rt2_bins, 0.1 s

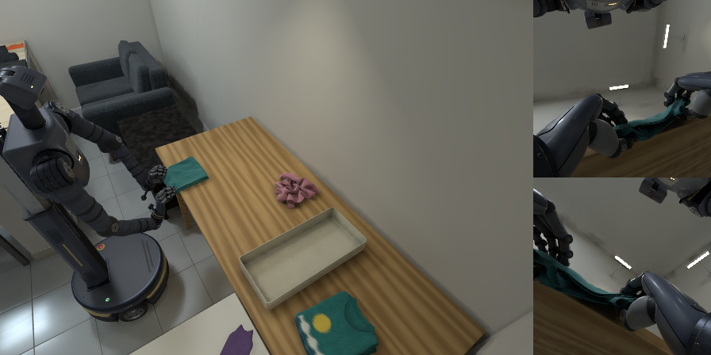R 451 -79 796, 95 8 31, -31 -3 95, 7, tips 17 42 120, 20 63 124, 4 64 124, -12 64 122, -27 66 110. L 439 58 792, 78 -58 23, 30 3 -95, 24, tips 16 -24 125, 20 -61 123, 4 -65 124, -13 -65 122, -28 -67 109. Base. Camera 398 -1229 1896, 33 64 -69, 89 -46 0

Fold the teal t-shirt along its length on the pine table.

0 128 127 129 128 128 128 225 128 127 129 128 129 129 128 128 129 128 128 128 128 128 128 127 128 129 128 128 128 223 127 130 128 128 127 128 128 128 128 128 128 128 128 128 128 128 128 128
